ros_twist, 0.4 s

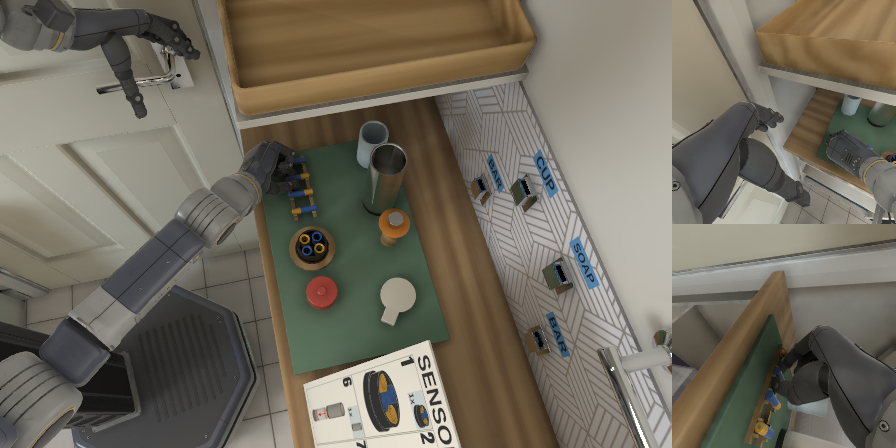R 493 129 25, 68 -7 -73, 16 99 5, 0, tips 15 35 125, 16 57 126, 6 44 72, -10 40 64, -21 39 58. L 354 226 241, 27 -34 -90, -77 -63 1, 96, tips 15 12 123, 21 -106 124, 4 -106 125, -13 -107 122, -28 -104 102. Base. Camera 410 -261 786, 15 34 -93, 93 -36 2

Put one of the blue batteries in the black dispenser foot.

right_twist: {linear: {x: 0.000, y: -0.014, z: 0.046}, angular: {x: 0.20, y: 0.13, z: -0.17}}
right_gripper: {position: 0.000}
right_thumb: {thumb_x: 0.000, thumb_y: 0.004, thumb_z: -0.001}
right_index: {index_x: 0.000, index_y: -0.005, index_z: -0.001}
right_middle: {middle_x: 0.000, middle_y: 0.000, middle_z: -0.007}
right_ring: {ring_x: 0.000, ring_y: 0.001, ring_z: -0.003}
right_little: {little_x: -0.001, little_y: 0.001, little_z: -0.003}
left_twist: {linear: {x: 0.000, y: 0.000, z: 0.000}, angular: {x: 0.00, y: 0.00, z: 0.00}}
left_gripper: {position: 0.096}
left_thumb: {thumb_x: 0.000, thumb_y: 0.000, thumb_z: 0.000}
left_index: {index_x: 0.000, index_y: 0.000, index_z: 0.000}
left_middle: {middle_x: 0.000, middle_y: 0.000, middle_z: 0.000}
left_ring: {ring_x: 0.000, ring_y: 0.000, ring_z: 0.000}
left_little: {little_x: 0.000, little_y: 0.000, little_z: 0.000}
cmd_vel: {linear: {x: 0.000, y: 0.000}, angular: {z: 0.000}}
